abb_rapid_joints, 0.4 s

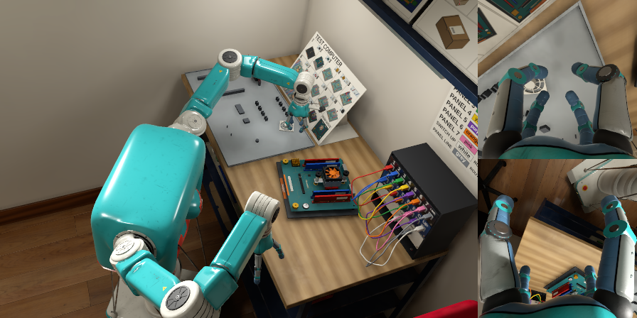R joints 124 66 -81 113 -54 93 149, 367 -176 242, 0 0 -100, -24 97 0, 126, tips 0 -73 123, 72 0 123, 0 72 123, -72 0 123. L joints 66 99 -62 91 -78 86 -37, 426 557 75, 0 0 -100, 69 -72 0, 45, tips 0 33 123, 26 0 123, 0 -26 124, -26 0 123. Torso joints 311. Base. Camera 388 -826 1326, -9 67 -73, 98 19 5
T_ROB_R: MoveAbsJ [123.6,66.4,-81.5,113.1,-54.4,92.9,149.4], vmax, fine, tool0;
T_ROB_R: g_MoveTo 126.1;
T_ROB_R: Set_thumb [0.0,-72.6,123.2];
T_ROB_R: Set_index [72.4,0.0,123.3];
T_ROB_R: Set_middle [0.0,72.4,123.3];
T_ROB_R: Set_ring [-72.4,0.0,123.3];
T_ROB_L: MoveAbsJ [65.6,98.5,-62.2,90.9,-77.6,85.7,-36.8], vmax, fine, tool0;
T_ROB_L: g_MoveTo 45.1;
T_ROB_L: Set_thumb [0.0,33.0,123.1];
T_ROB_L: Set_index [25.6,0.0,123.5];
T_ROB_L: Set_middle [0.0,-25.5,123.6];
T_ROB_L: Set_ring [-25.7,0.0,123.4];
Set_torso [311.4];
Set_base [0.0,0.0,0.0];

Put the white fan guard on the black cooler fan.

T_ROB_R: Set_ring [-72.3,0.0,123.3];
T_ROB_L: MoveAbsJ [58.4,104.4,-64.8,88.7,-74.1,78.2,-40.9], vmax, fine, tool0;
T_ROB_L: g_MoveTo 31.3;
T_ROB_L: Set_thumb [0.0,24.9,123.1];
T_ROB_L: Set_index [22.5,0.0,123.3];
T_ROB_L: Set_middle [0.0,-22.7,123.4];
T_ROB_L: Set_ring [-22.8,0.0,123.2];
Set_base [0.0,0.1,0.0];
